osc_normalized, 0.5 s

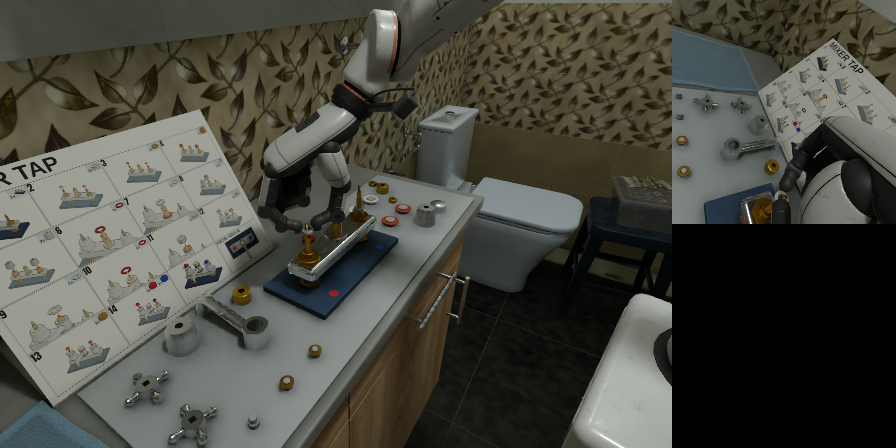R 591 178 130, -3 3 -100, 58 82 1, 3, tips 25 48 155, 26 81 157, 9 62 95, -14 59 85, -30 57 77. Base. Camera 192 515 453, 60 -61 -52, -72 -69 -2

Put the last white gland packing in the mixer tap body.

[0.010, -0.001, -0.114, 0.000, 0.000, 0.000, 0.99, 0.000, 0.000, 0.000, 0.000, 0.000, 0.000, 0.000, 0.000, 0.000, 0.000, 0.000, 0.000, 0.000, 0.000, 0.000, 0.000, 0.000, 0.000]
